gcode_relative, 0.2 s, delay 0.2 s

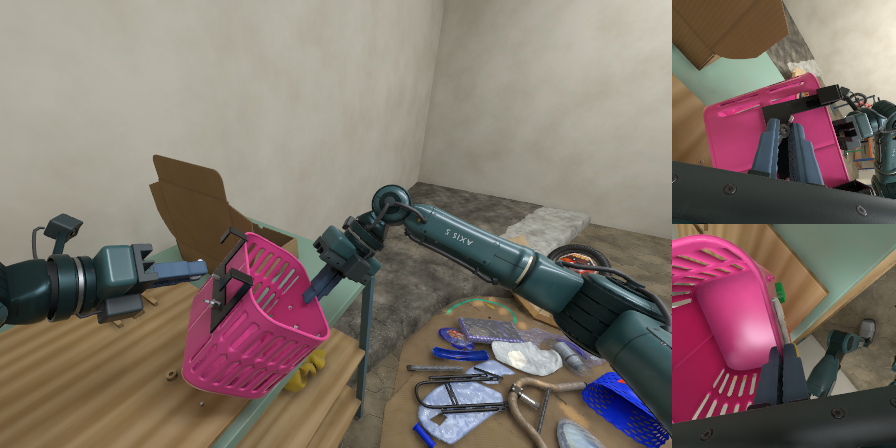R 480 -17 163, -16 68 -72, 15 -70 -70, 2. L 469 156 244, 63 -65 -42, -30 -71 64, 12. Base. Camera 120 -12 504, 87 -12 -48, -13 -99 0

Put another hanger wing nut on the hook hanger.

T1 G91 G1 X0.0 Y0.0 Z0.0 A0.0 B0.0 C0.0 S0.0
T2 G91 G1 X0.6 Y-1.4 Z-1.0 A0.0 B0.0 C0.0 S0.0
